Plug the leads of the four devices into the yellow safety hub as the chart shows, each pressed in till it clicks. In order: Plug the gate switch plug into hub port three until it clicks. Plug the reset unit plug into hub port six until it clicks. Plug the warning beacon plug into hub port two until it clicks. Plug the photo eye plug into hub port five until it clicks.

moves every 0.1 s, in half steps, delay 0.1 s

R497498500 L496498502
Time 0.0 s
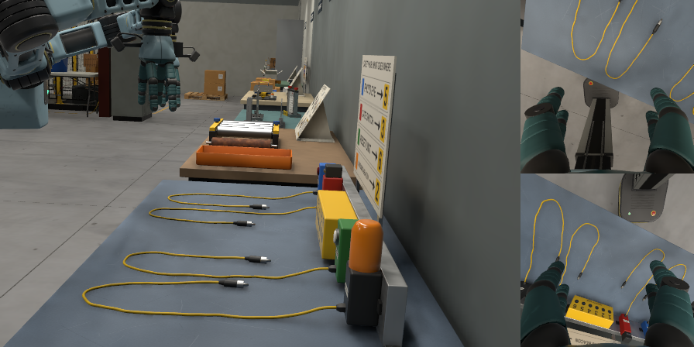C511 R450527544500600500463500593112t519434631i519566631m481566631r481434631e404490485 L442532616500600500537500407111t519566631i519434631m481434631r481566631e397489677

B501498498
B503492494
R497500500 L498500499 B506483488
B509474481
B512466475
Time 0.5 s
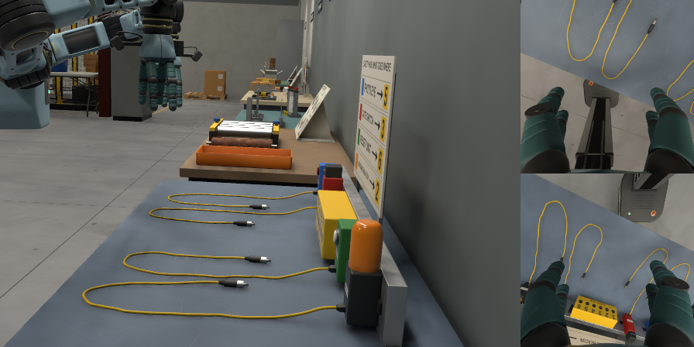C511 R452527536500600500466500594112t519434631i519566631m481566631r481434631e405490478 L446532608500600500534499406111t519566631i519434631m481434631r481566631e404489670

B515458470
B517452465
B518447461
B519443458
B520440456
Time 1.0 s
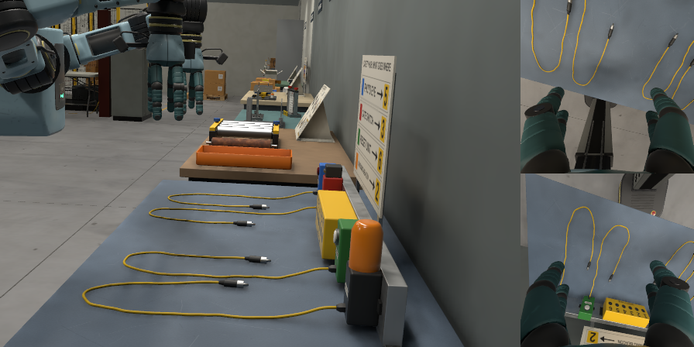C511 R461527501500600500478500598112t519434631i519566631m481566631r481434631e407490450 L465532573500600500522500402111t519566631i519434631m481434631r481566631e430489640

B521439455
B521439455
B520439456
B519442457
B518446460
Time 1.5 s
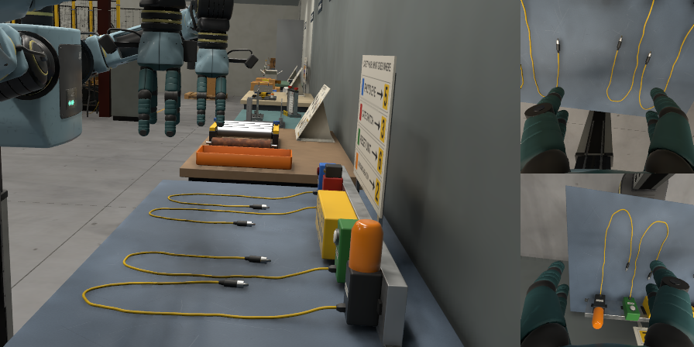C511 R465527456500600500494500600112t519434631i519566631m481566631r481434631e403490415 L481533526500600500506500400111t519566631i519434631m481434631r481566631e457489599

B517451464
B515457469
B513464473
B510471479
B507480485
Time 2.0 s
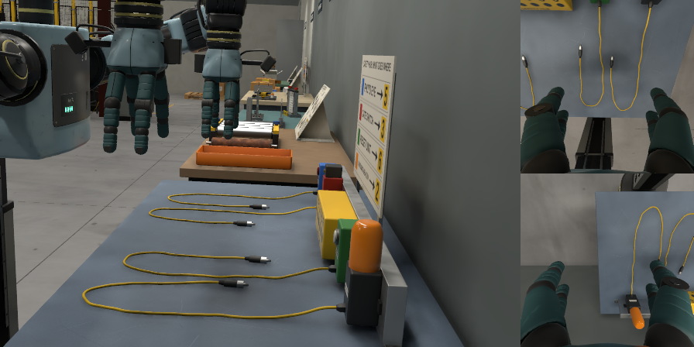C511 R464527426500600500505500600112t519434631i519566631m481566631r481434631e398490392 L487532494500600500495500400111t519566631i519434631m481434631r481566631e472489569

B504489492
hold
L498498509
hold
hold
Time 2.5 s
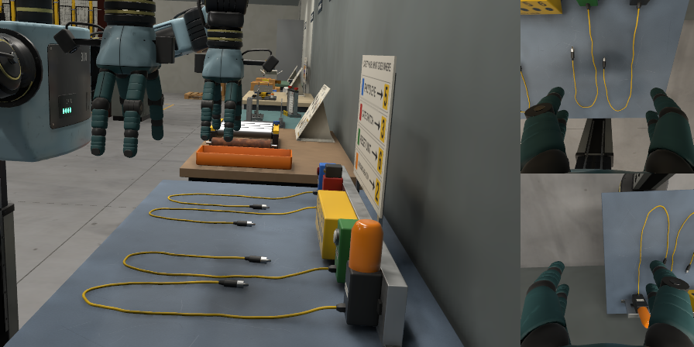C511 R463527423500600500506500600112t519434631i519566631m481566631r481434631e397490389 L487532491500600500494500400111t519566631i519434631m481434631r481566631e473489565

hold
hold
hold
hold
L499498504500472500500t500495500i500505500m500505500r500495500
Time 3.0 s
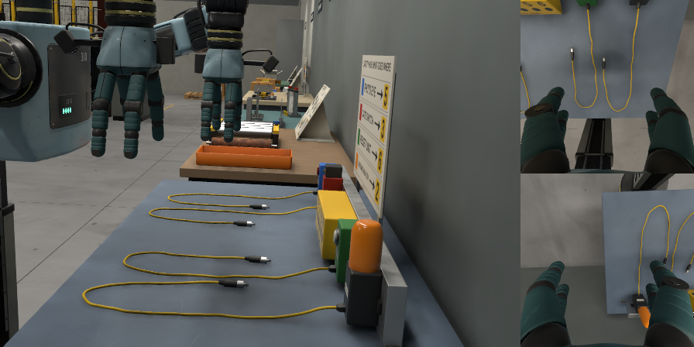C511 R463527422500600500506500600112t519434631i519566631m481566631r481434631e397490389 L487532490500600500494500400111t519566631i519434631m481434631r481566631e473489565

L497500503500442500500t500488500i500512500m500512500r500488500
L497500500500406500500t500488500i500512500m500512500r500488500
L497500500500380500500t500489500i500511500m500511500r500489500
L497498503500364500500t500489500i500511500m500511500r500489500
L497498503500356500500t500489500i500511500m500511500r500489500
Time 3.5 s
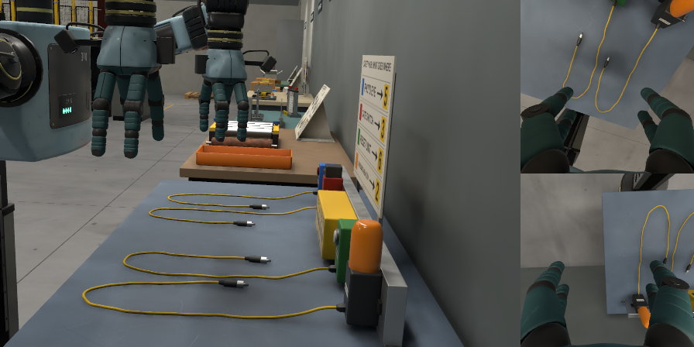C511 R463527422500600500506500600112t519434631i519566631m481566631r481434631e397490389 L487532490500600500550500413084t519550631i519449631m481449631r481551631e473487565

L497498503500352500500t500489500i500511500m500511500r500489500
L497498503500352500500t500489500i500511500m500511500r500489500
L499498502501360498500t500489500i500511500m500511500r500489500
L499502507500374500500t500488500i500511500m500511500r500489500
L499514528500402500500t500488500i500512500m500512500r500488500
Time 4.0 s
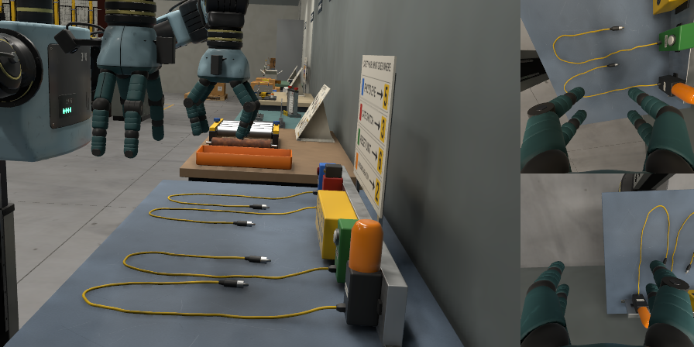C511 R463527422500600500506500600112t519434631i519566631m481566631r481434631e397490389 L487532490500600500600500491051t519532631i519465632m481465632r481535631e471483565

L502530559500430500500t500489500i500512500m500512500r500488500
L502546592500448500500t500494500i500511500m500511500r500489500
L504556615500454500500t500496500i500506500m500506500r500494500e499508605
L503564625500456500500t500496499i500505499m500505499r500495499e493512613
L502566629502456501500t500499500i500502500m500502500r500498500
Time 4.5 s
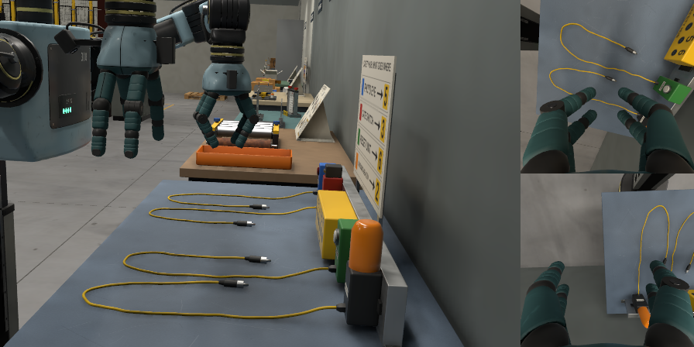C511 R463527422500600500506500600112t519434631i519566631m481566631r481434631e397490389 L488541506501600499595500532027t519521631i519478631m481478631r481522631e471483581

L504568630502456501500
L504568630502454501500t500501500
L504568630502454501500
L504568630502454501500
L503568632502454501500
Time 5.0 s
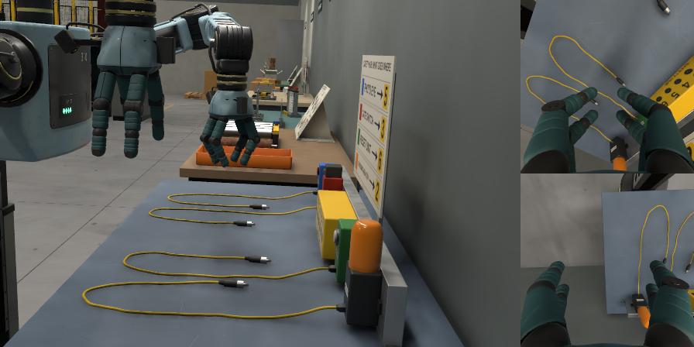C511 R463527422500600500506500600112t519434631i519566631m481566631r481434631e397490389 L490554531501600500580500559026t519521631i519479632m481479632r481521631e466488603

L503568632502454501500
L503568632500454500500e440536591
L504568630500454500500
L504568630500454500500
L504568630502454501500
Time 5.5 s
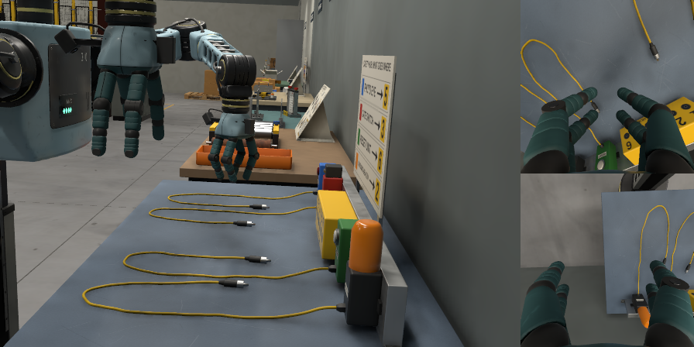C511 R463527422500600500506500600112t519434631i519566631m481566631r481434631e397490389 L491568556500600499558501581026t519521631i519479632m481479632r481521632e454496622

L504568630502454501500
L505570629503454500500
L505576623503454500500
L504582615503454500500
L502588589503458500500
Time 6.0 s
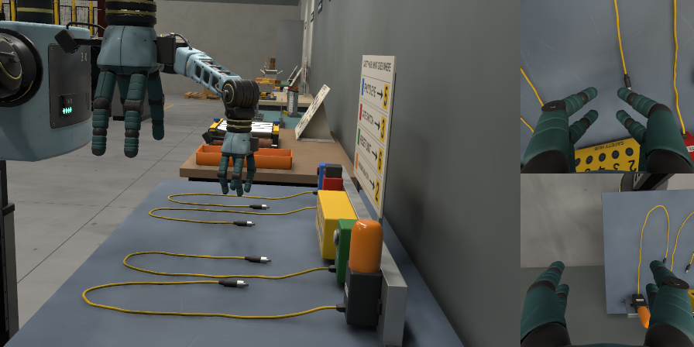C511 R463527423500600500506500600112t519434631i519566631m481566631r481434631e397490389 L492582580500600499531501595026t519521631i519479632m481479632r481521632e440505633

L500588561501464498500
L501576533501472498500
L500560516501480498500
L499536504501488498500
hold
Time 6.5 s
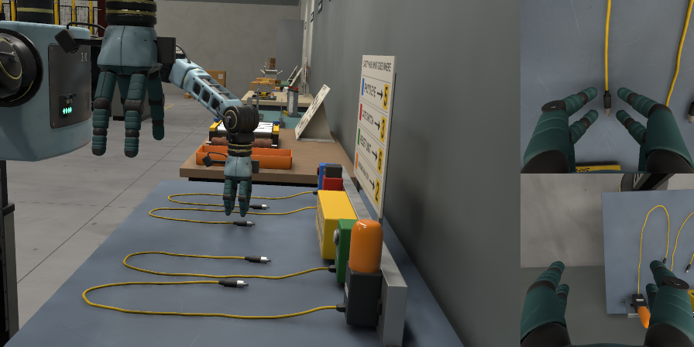C511 R463527423500600500506500600112t519434631i519566631m481566631r481434631e397490389 L492596588500600500512500599026t519521631i519479632m481479632r481521632e439509633

hold
hold
hold
L500516500500498500500i500502499m500502499r500498499
L503530500500496500500t500495498i500509497m500509497r500491497
Re500498500 L503538500t500498500i500502500m500502500r500498500e514518493
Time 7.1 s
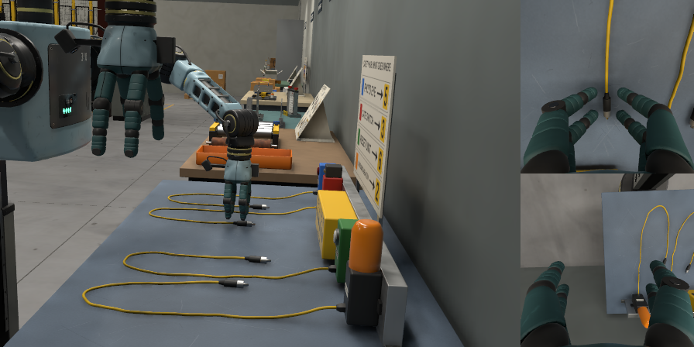C511 R463527423500600500506500600112t519434631i519566631m481566631r481434631e397490389 L492598588500600500511500599025t519521631i519480631m481480631r481520631e440510633

L500534500t500494498i500510497m500510497r500490497e511520494
L498522499t500502501i500499501m500499501r500501501e505514497
L497512500t500501501i500497501m500497501r500503501e501510498
hold
Lm500495501r500505501
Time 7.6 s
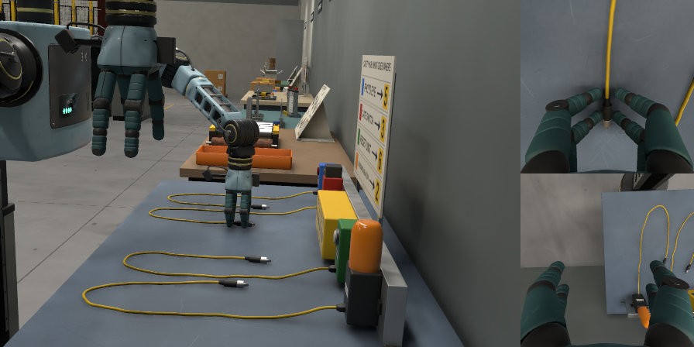C511 R463527422500600500506500600112t519434631i519566631m481566631r481434631e397490389 L493603588500600500509500600017t519517630i519484630m481484630r481516630e441512632

Li500497501m500496501r500504501
Lt500502501i500497501m500496501r500504501
Lt500497501i500503501m500502501r500498501
Lt500496501m500503501r500497501
Li500504500m500504500r500496500
Lt500494500i500506500m500505500r500495500
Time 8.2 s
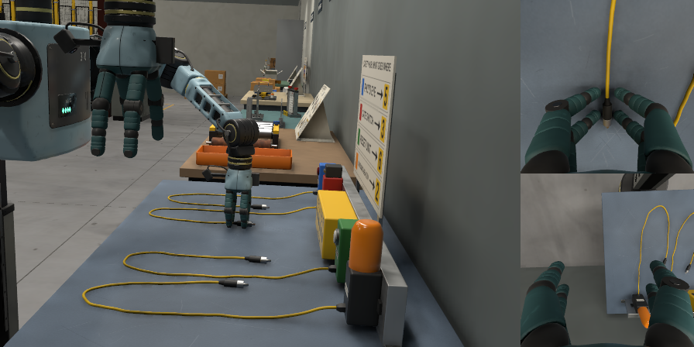C511 R463527422500600500506500600112t519434631i519566631m481566631r481434631e397490389 L493603588500600500509500600014t519516632i519485631m481484631r481516631e441512632

Lm500506500r500494500
Lt500498499i500501499m500502499r500498499
Lt500489494i500517491m500518491r500482491
Lt500480488i500530480m500531480r500468480
Lt500478487i500532478m500535477r500464477
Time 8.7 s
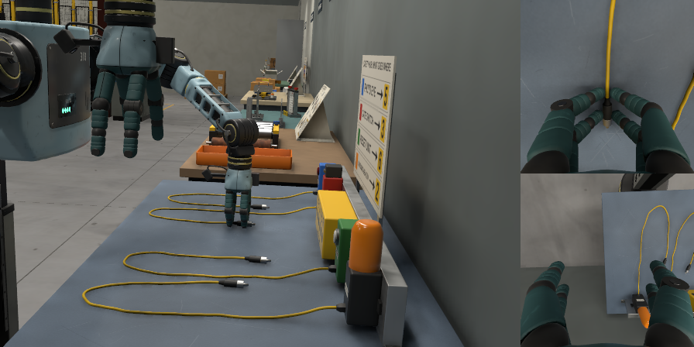C511 R463527422500600500506500600112t519434631i519566631m481566631r481434631e397490389 L493603588501600500509500600001t519509629i519492629m481488630r481512630e441513632

Lt500475485i500535473m500539472r500461472
L497502500t500474483i500537471m500540469r500459469
L497494500i500536471
L497482500t500475484i500536472m500539470r500460470
L500460500i500535472m500539471
L504440495500498500500r500461471
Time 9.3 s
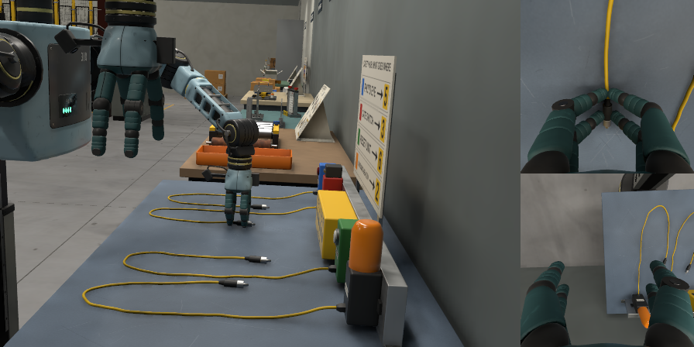C511 R463527423500600500506500600112t519434631i519566631m481566631r481434631e397490389 L493602588500600500509500600000t519508629i519493629m481489630r481512630e440512633

L523432480t500476485i500535473
L545434460500496500500
L573452436500496500500m500538472
L593472419500494500500e597482431
L605488409
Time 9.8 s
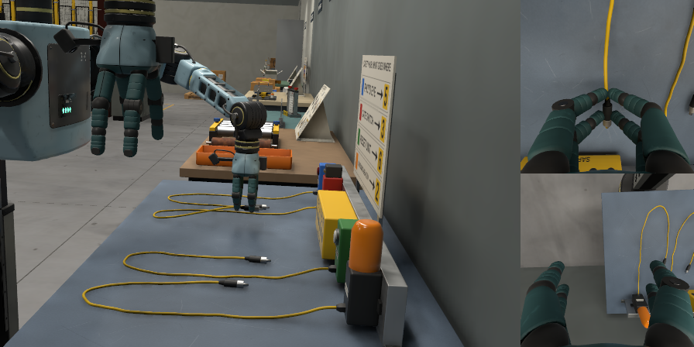C511 R463527423500600500506500600112t519434631i519566631m481566631r481434631e397490389 L500591582500600500507500600000t519508629i519493629m481489630r481512630e449509628

L609496407500496500500
L601500420498496499500
L586506440
L567508462r500461472
L550510482
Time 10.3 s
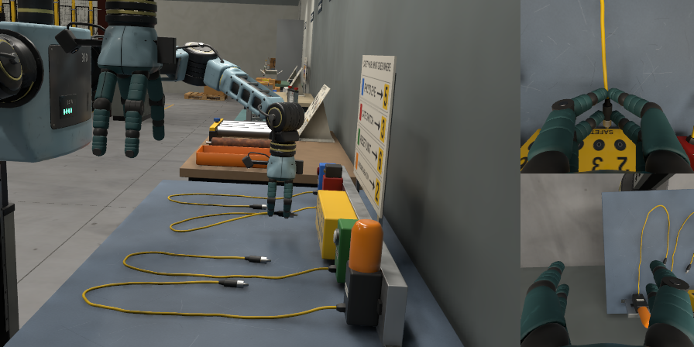C511 R463527422500600500506500600112t519434631i519566631m481566631r481434631e397490389 L520590566499600500504500600000t519508629i519493629m481489630r481512630e465510611

L529508494
L514504499
Li500534474
hold
hold
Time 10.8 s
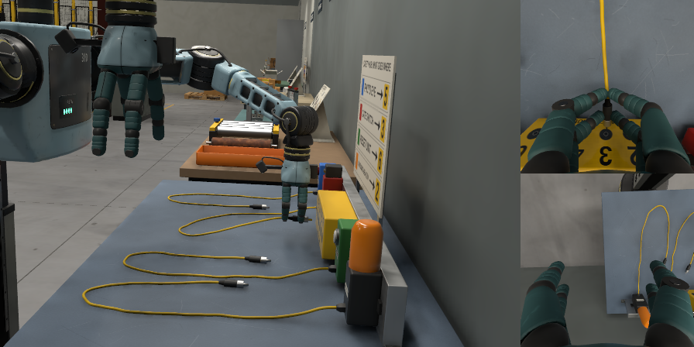C511 R463527422500600500506500600112t519434631i519566631m481566631r481434631e397490389 L525592565500600500504500600000t519508629i519493629m481489630r481512630e467511608

L499500502
hold
L504500501t500474483i500536470m500540469r500459468
L514502496i500537470m500541468
L521502494i500537469r500458467
L522500496
L523500498
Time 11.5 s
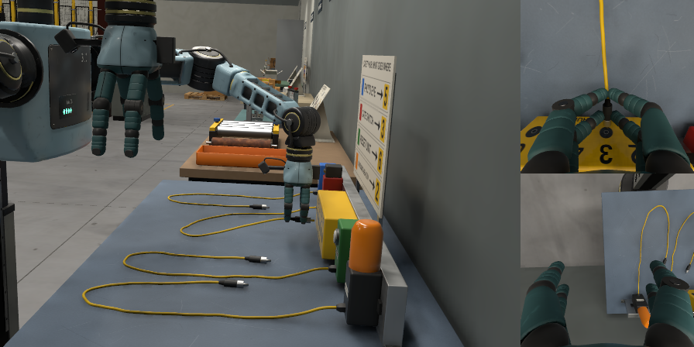C511 R463527422500600500506500600112t519434631i519566631m481566631r481434631e397490389 L528592564500600499504501600000t518508629i519493629m481489630r481511630e468512605

L523498501
L523498501
L524498500
L523500498
hold
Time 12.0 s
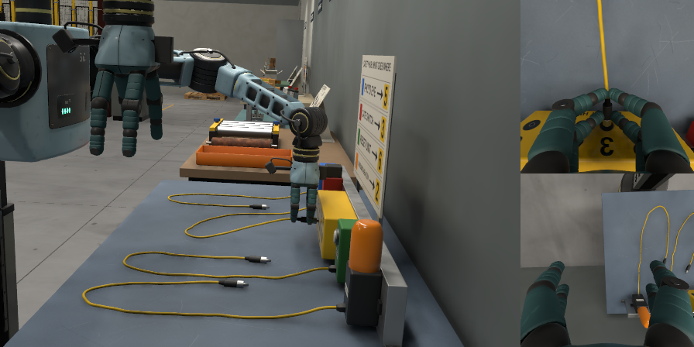C511 R462527422500600500506500600112t519434631i519566631m481566631r481434631e397490389 L531592564499600500504500600000t519508629i519494629m481489630r481511630e470513602

L513500500
L502498501
L496500502
L493500502
L492498501
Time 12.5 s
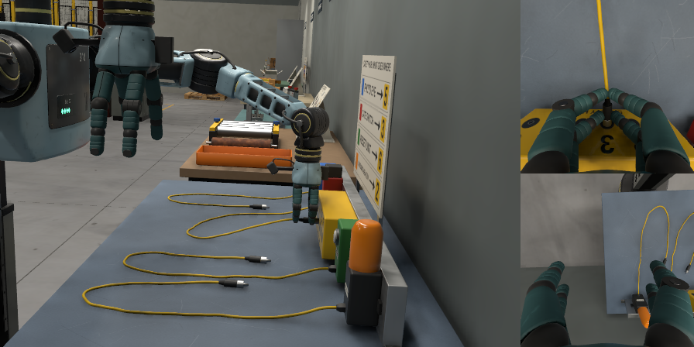C511 R463527422500600500506500600112t519434631i519566631m481566631r481434631e397490389 L531592564500600500504500600000t519508629i519494629m481489630r481511630e470513603

L492498501
hold
hold
hold
L497498500i500536470m500540468r500459468
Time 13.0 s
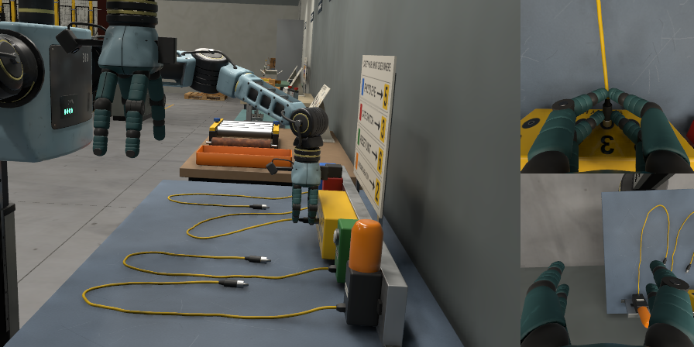C511 R463527422500600500506500600112t519434631i519566631m481566631r481434631e397490389 L531592564500600500504500600000t519508629i519494629m481489630r481511630e469512604

L500498500t500483489i500527481m500531479r500468479
Lt500500498i500504496m500509495r500491495
Lt500513502i500486502m500490501r500509501
Lt500515502i500483502m500487501r500512501
L499498502t500514502i500482503m500486501r500512501
L496488502t500506501i500491502m500493501r500507501
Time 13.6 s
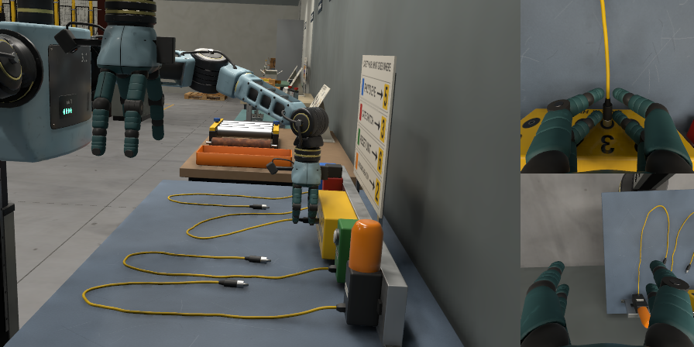C511 R463527422500600500506500600112t519434631i519566631m481566631r481434631e397490389 L531592564500600500504500600022t519521631i519482630m481481630r481520631e470513603

L493474502t500501500r500502500
L485450495i500501500m500501500
L475436483t500499500i500501500
L454440458500504500500
L434458430502508501500
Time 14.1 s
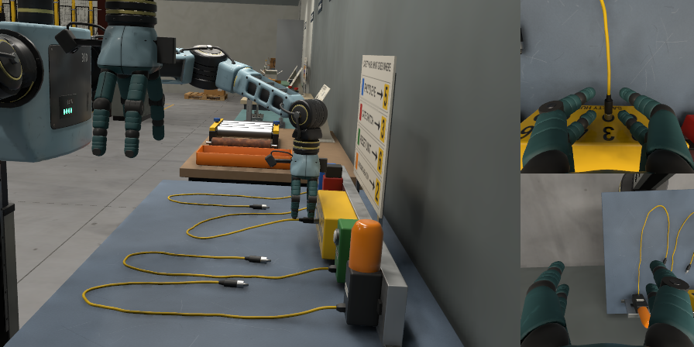C511 R463527422500600500506500600112t519434631i519566631m481566631r481434631e397490389 L529585563501600499504501600031t519524631i519477631m481476631r481523631e468508606

L418480408502510501500e505476488
L413496396502512501500
L410506390499512502500
L408512389499514502500
L411522392499514502500
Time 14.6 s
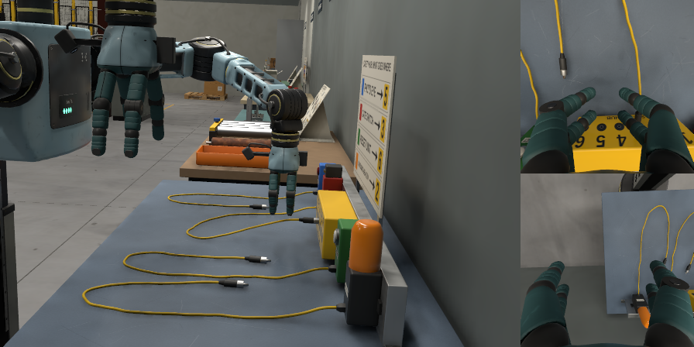C511 R463527422500600500506500600112t519434631i519566631m481566631r481434631e397490389 L514582544501600500511500599030t519523631i519477631m481477631r481523631e470505602

L416538398499514502500
L435556423499512502500
L457570449499510502500
L477568475
L489558491498506499500
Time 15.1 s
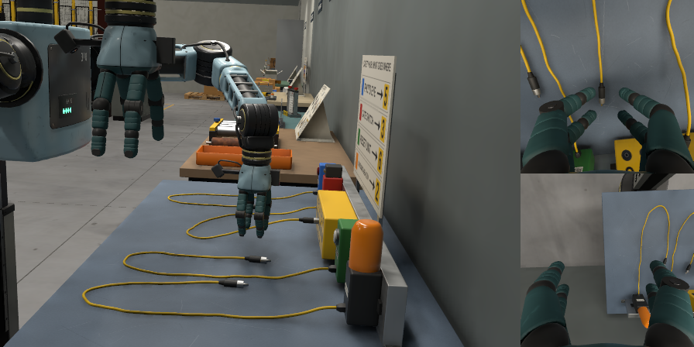C511 R463527422500600500506500600112t519434631i519566631m481566631r481434631e397490389 L502591528500600501519500598030t519523631i519477631m481477631r481523631e474510593

L496536499
hold
L497506503
hold
hold
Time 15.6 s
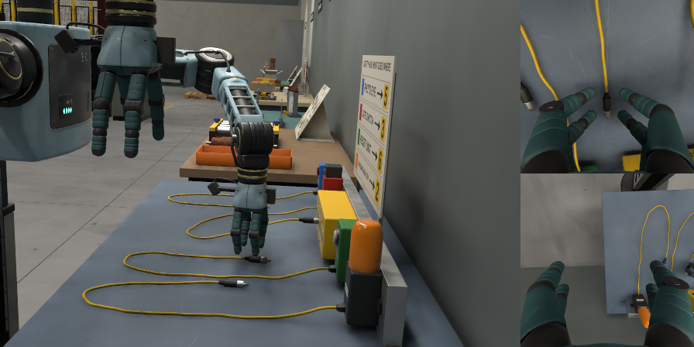C511 R463527422500600500506500600112t519434631i519566631m481566631r481434631e397490389 L501597527500600500521500598030t519523631i519477631m481477631r481523631e474512592

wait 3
L497498503
hold
hold
L500514503500496500500t500495500i500505500m500505500r500495500
L503530500500492500500
L503538500500492500500t500497499i500505498m500504499r500496499
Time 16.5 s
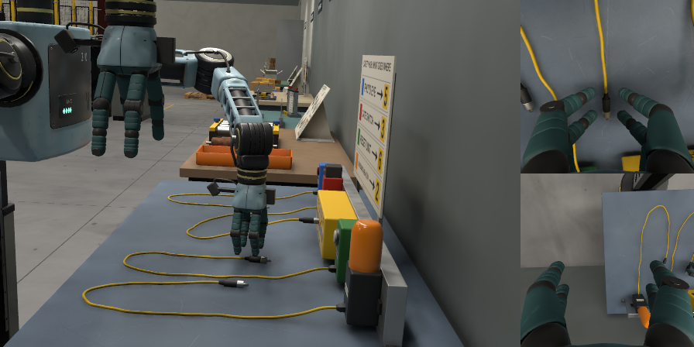C511 R463527422500600500506500600112t519434631i519566631m481566631r481434631e397490389 L501599527500600500520500598024t519520631i519480631m481480631r481520631e474513592

L500534500t500488496i500519493m500518494r500482494
L499522502t500496499i500508498m500507498r500493498
Lt500491497i500514495m500514495r500486495
Lt500506503i500491504m500492503r500508503
Lm500491503r500509503
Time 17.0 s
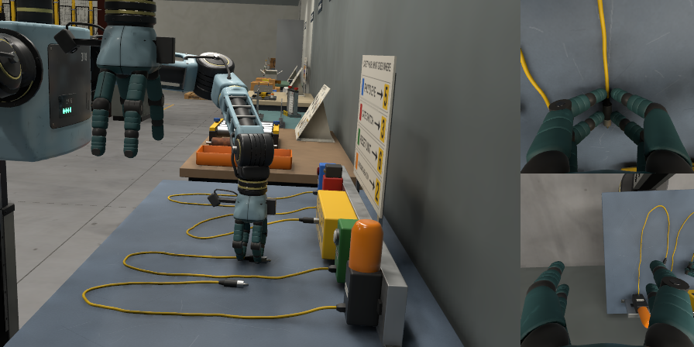C511 R463527422500600500506500600112t519434631i519566631m481566631r481434631e397490389 L501603527501600500518500598003t519512629i519492628m481488628r481512629e474515591

Li500487504m500489504r500510504
Lt500504501r500506502
Lt500504500i500494501
Lt500496501i500503501m500503501r500497501
Lt500496500i500504500m500505500r500495500
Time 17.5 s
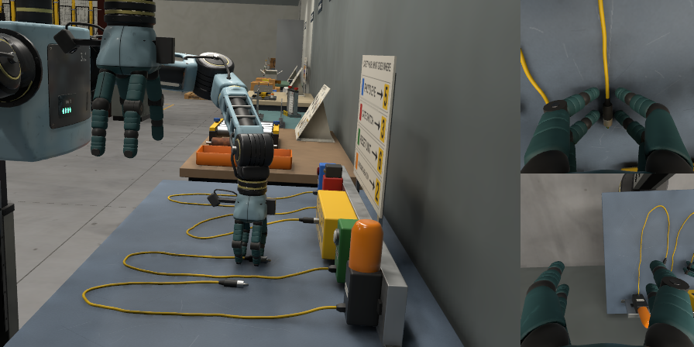C511 R463527422500600500506500600112t519434631i519566631m481566631r481434631e397490389 L501603527501600500518500598020t519518631i519482631m481482631r481519631e474515591

Lt500495500i500505500r500494500
Lt500494499i500506499m500507499r500493499
Li500505500m500506500r500494500
Lt500494497i500510496m500510496r500490496
Lt500485492i500525486m500527485r500473485
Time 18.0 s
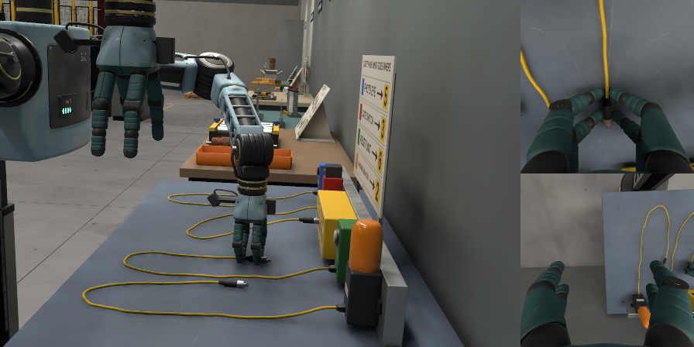C511 R463527422500600500506500600112t519434631i519566631m481566631r481434631e397490389 L501603527501600500518500598003t519509630i519490630m481487631r481513632e474515591

Lt500476484i500536473m500540471r500460471
Lt500481490i500528482m500532480r500467480
Lt500480488i500531479m500535477r500465477
L499502502t500479488i500532478m500536475r500463475
L499494502
L499484502
L499464502499498502500
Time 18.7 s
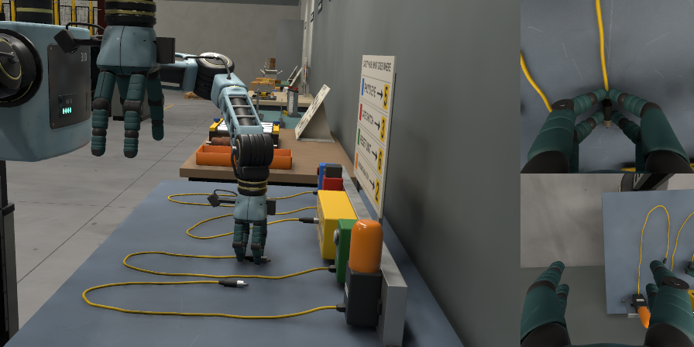C511 R463527422500600500506500600112t519434631i519566631m481566631r481434631e397490389 L501602527501600500518500598000t519508629i519493629m481489630r481512630e474515591

L502446504499494502500i500531478m500536476
L518434513500490500500r500464476e500466513
L543432524500488500500m500535476e498466509
L571448535500486500500
L592470543500484500500i500531479
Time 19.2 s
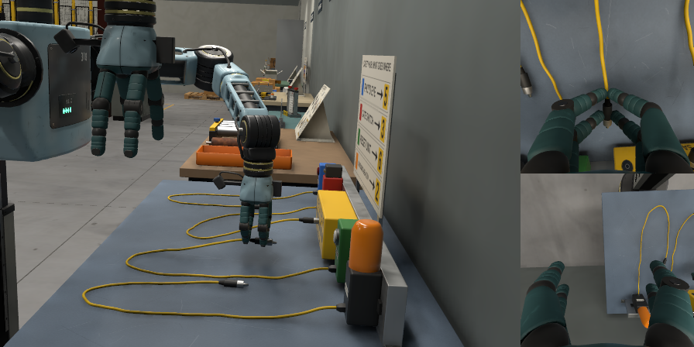C511 R463527422500600500506500600112t519434631i519566631m481566631r481434631e397490389 L507591529500600500512500599000t519508629i519493629m481489630r481512630e474510594

L595490540500486500500
L586502532500488500500m500535477
L565508519
L546510511i500530479
L527506505t500480488
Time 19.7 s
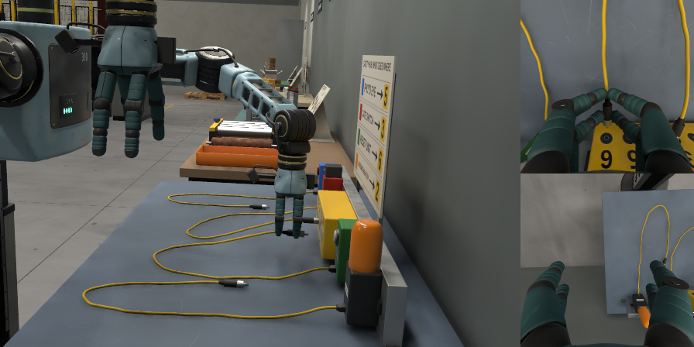C511 R463527422500600500506500600112t519434631i519566631m481566631r481434631e397490389 L522591535499600500505500600000t519508629i519493629m481489630r481512630e475512590

Lr500465477
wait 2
L499500502r500464476
hold
L500500500t500476485i500534474m500539471r500460471
L508502497t500474483i500537470m500541467r500458467
